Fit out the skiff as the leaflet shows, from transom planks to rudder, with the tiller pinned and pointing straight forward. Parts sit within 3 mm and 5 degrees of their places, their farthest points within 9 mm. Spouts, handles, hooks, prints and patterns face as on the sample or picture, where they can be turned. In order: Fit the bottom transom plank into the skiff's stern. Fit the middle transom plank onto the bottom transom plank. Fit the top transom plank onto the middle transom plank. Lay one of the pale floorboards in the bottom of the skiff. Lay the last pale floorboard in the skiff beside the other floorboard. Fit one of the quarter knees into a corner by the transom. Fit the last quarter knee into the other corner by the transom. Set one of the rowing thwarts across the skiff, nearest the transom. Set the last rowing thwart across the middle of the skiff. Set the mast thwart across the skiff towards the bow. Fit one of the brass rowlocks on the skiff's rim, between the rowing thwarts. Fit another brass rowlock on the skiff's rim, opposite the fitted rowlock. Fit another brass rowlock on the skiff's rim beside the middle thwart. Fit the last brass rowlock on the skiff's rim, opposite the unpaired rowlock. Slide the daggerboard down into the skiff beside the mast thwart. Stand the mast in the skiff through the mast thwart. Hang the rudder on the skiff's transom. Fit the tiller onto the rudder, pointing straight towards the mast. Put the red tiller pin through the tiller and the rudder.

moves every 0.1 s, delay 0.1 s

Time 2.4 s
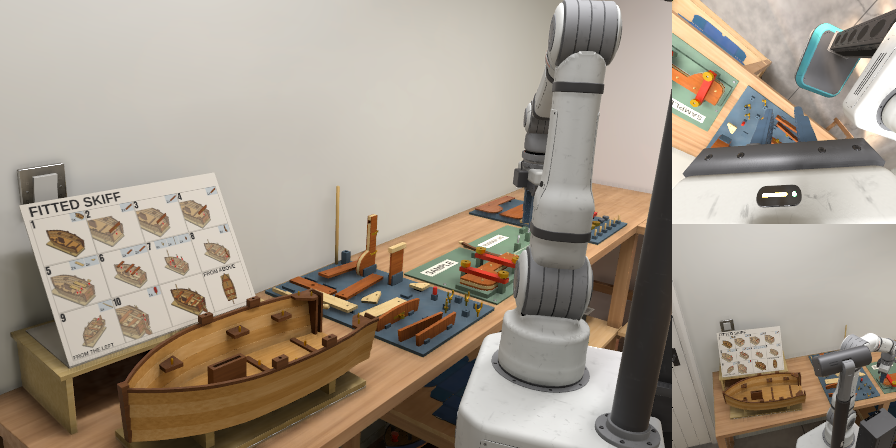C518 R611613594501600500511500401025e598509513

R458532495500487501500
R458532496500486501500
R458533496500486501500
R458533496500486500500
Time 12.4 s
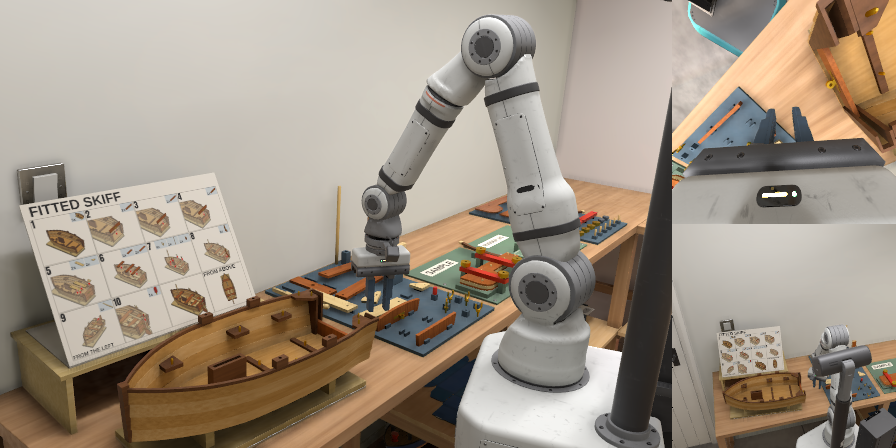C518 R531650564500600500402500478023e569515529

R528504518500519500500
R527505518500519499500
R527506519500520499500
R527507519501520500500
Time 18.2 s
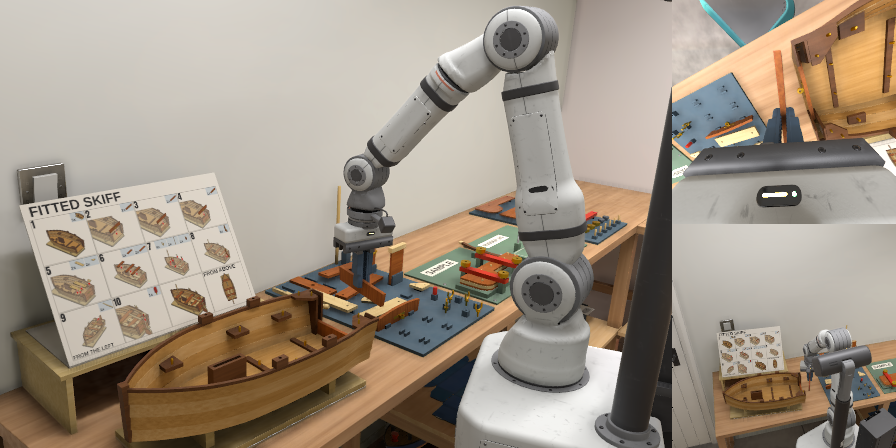C518 R518634556501600500416501445006e575512519

R481502487500487501500
R490508494499492501500
R497508498
R499506499
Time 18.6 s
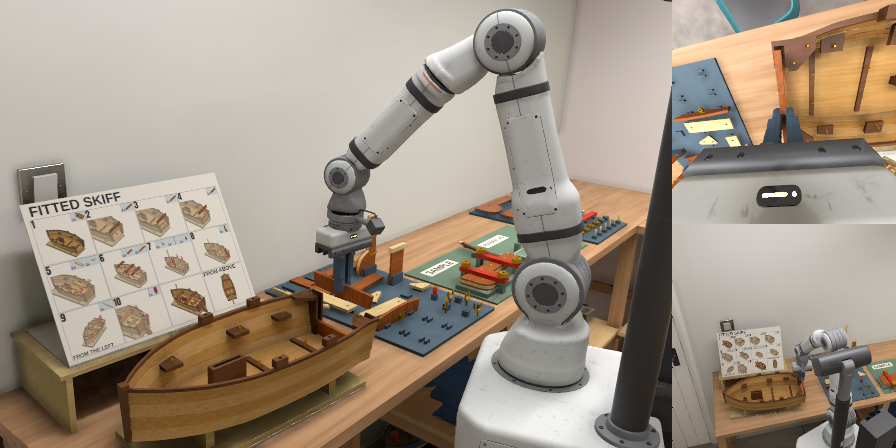C518 R510634550500600500429500430006e571513519

hold
hold
hold
hold
hold
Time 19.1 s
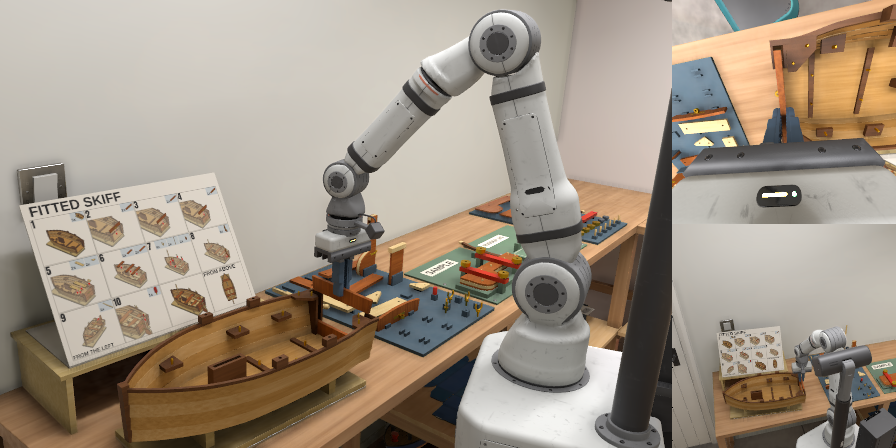C518 R509636550500600500429500429006e570514519

R500504501
R500509501
R500513500
R501515500
R501519500
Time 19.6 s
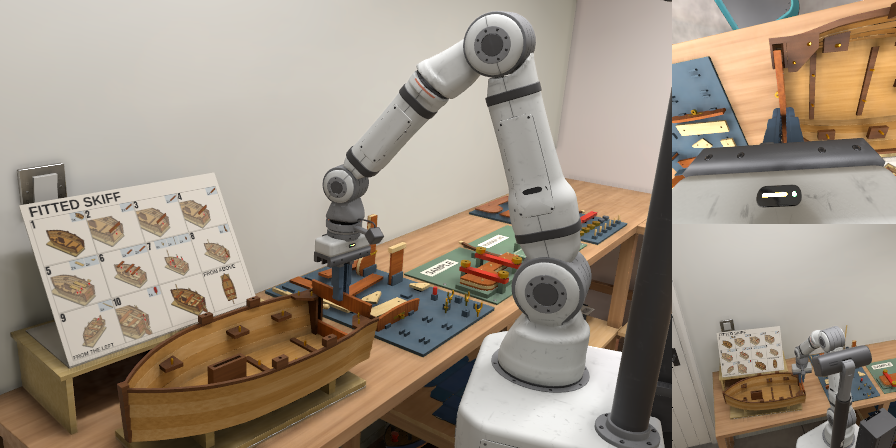C518 R509639550500600500429500429006e567514520

R500521500
R500522500
R501520500
R501515500
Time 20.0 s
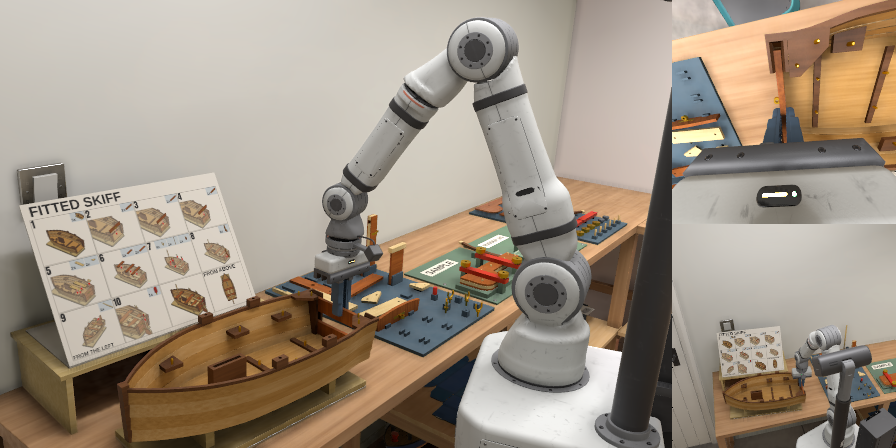C518 R509648550500600500429500429006e561517524

R501510500
hold
hold
R500501500500500500517
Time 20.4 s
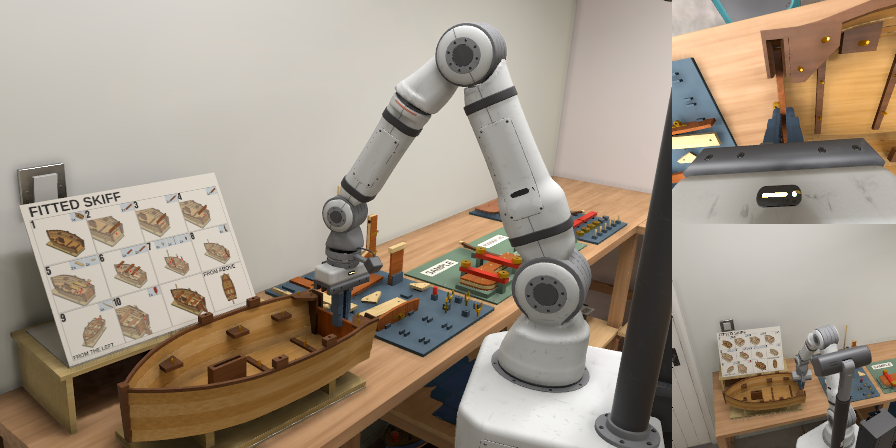C518 R509653550500600500429500429006e558519525

hold
hold
hold
hold
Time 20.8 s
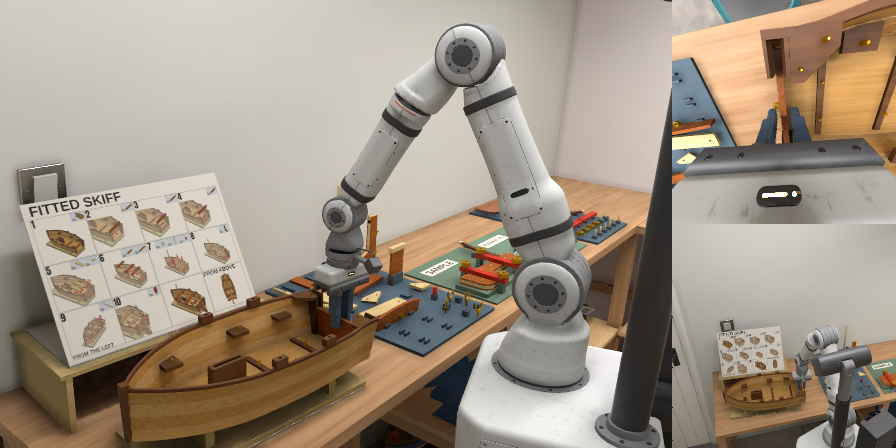C518 R509653550500600500429500429023e558519525

hold
R500491500
R501482501500501500500
R505479507500507500500
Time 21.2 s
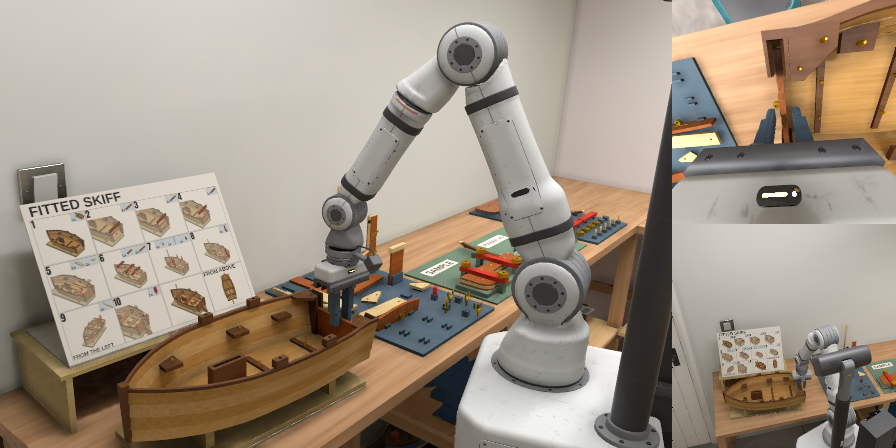C518 R509651550500600500429500429023e559518525

R509482513500514500500
R513488520500518500500
R516494525500519500500
R517498527500519500500
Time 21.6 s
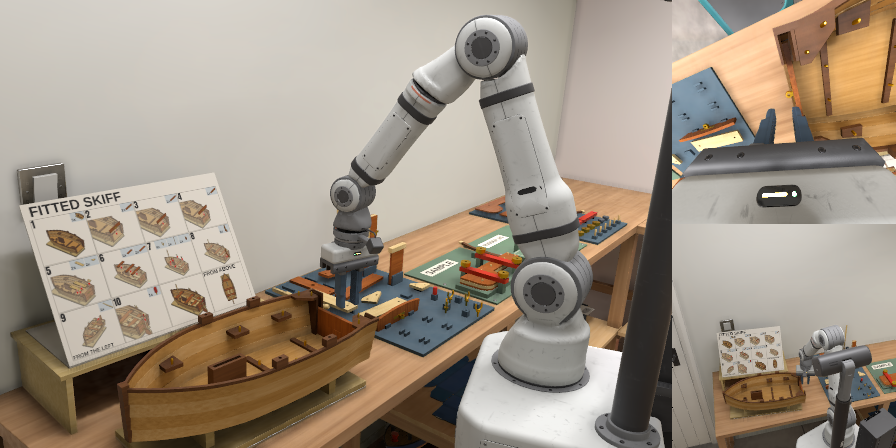C518 R514644556500600500416499445023e566516524

R518501528500520499500
R518504527500520499500
R518505527501520500500
R518506527501519500500
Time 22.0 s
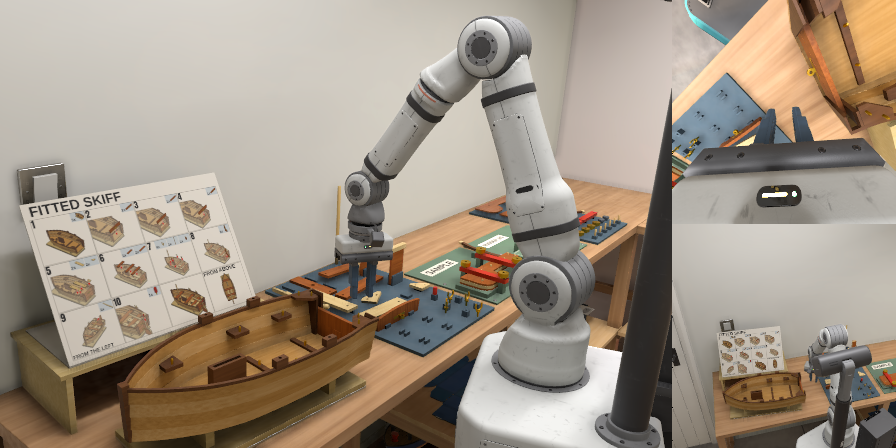C518 R521645568500600499404500472023e568516529

R518506527500519500500
R518507527500520500500
R518508526500520499500
R518509526500519499500
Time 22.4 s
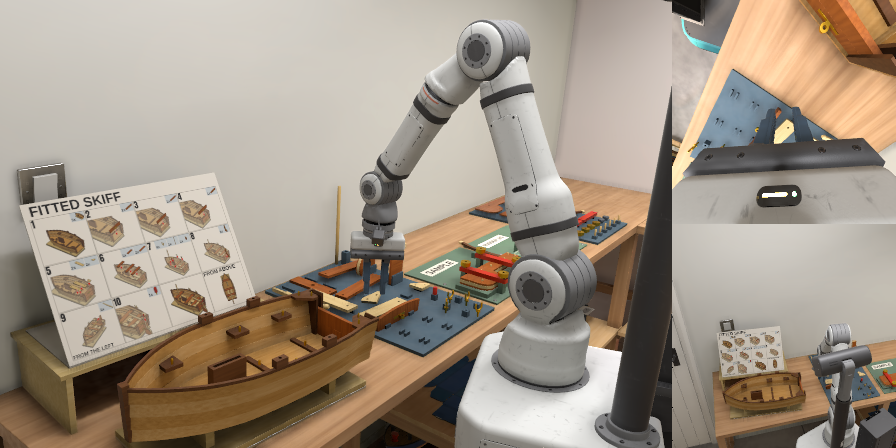C518 R529648580500600499400500501023e569517535

R517510526501519500500
R516511526501520500500
R517511525500520500500
R517512526500519500500
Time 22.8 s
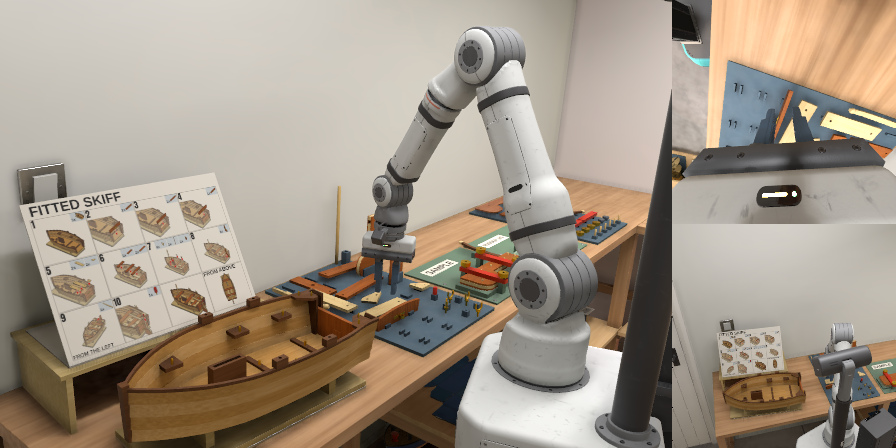C518 R536652591500600500405500530023e569520543

R516514525500519500500
R515516523500519499500
R513516521501518499500
R509515514501513500500
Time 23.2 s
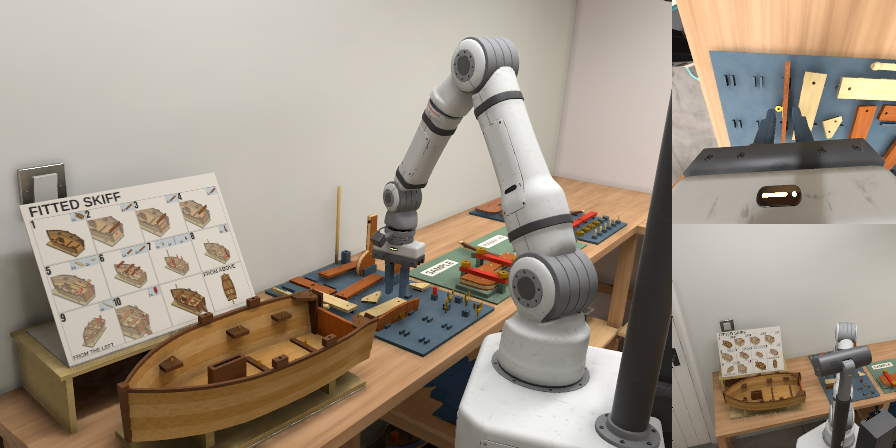C518 R543659602500600499417501556023e570525553

R504513506500508500500
R502509502
R500506500
R500503499
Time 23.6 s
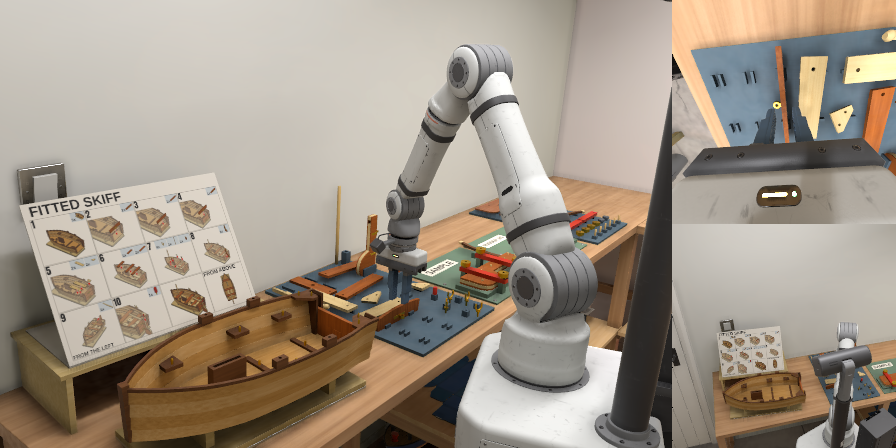C518 R545664605500600499423501564023e569528558

hold
R500500500
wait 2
R500507500
R500514500
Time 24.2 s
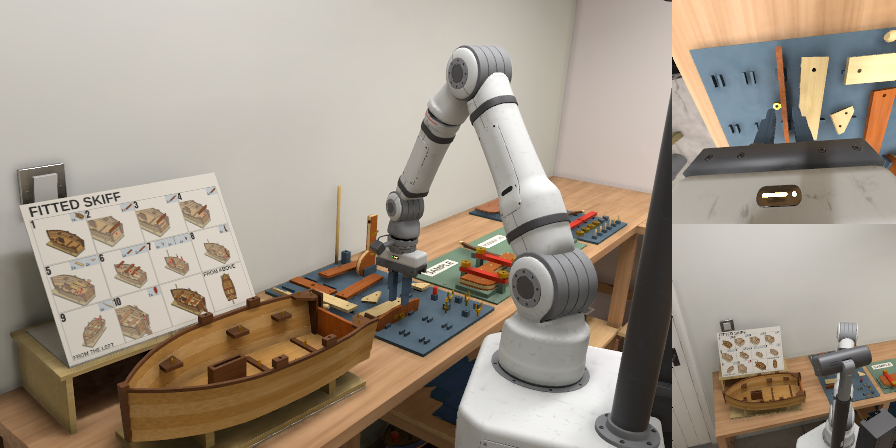C518 R545664604500600499423501564023e569529558

R500515501
R500511500
R501507500
R500504500
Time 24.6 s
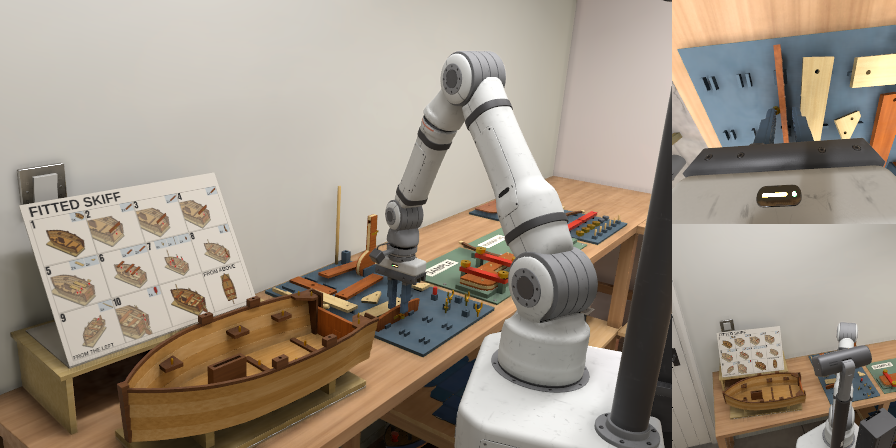C518 R545670605500600499423501564023e567532562

R500502500
hold
R500500500500500500477
hold
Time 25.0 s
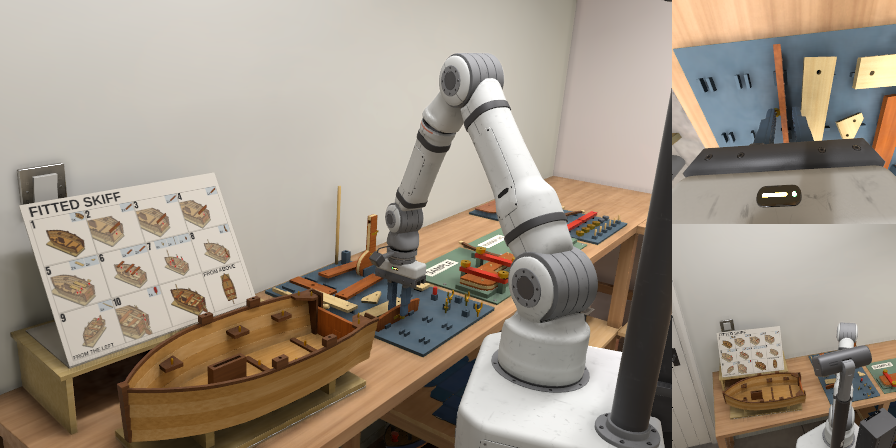C518 R545671605500600499423501564023e567533563

hold
hold
hold
hold
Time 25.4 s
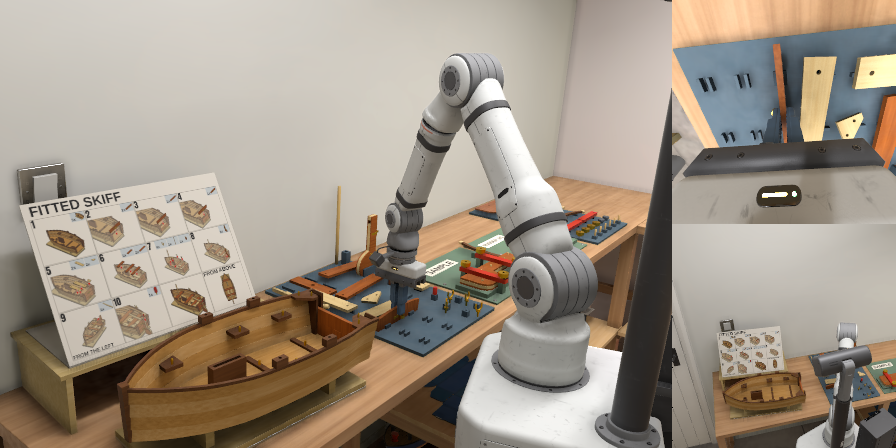C518 R545671605500600499423501564007e567533563

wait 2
R500491500
R500482499500499500500
R496476494500493500500
R492476488500486500500
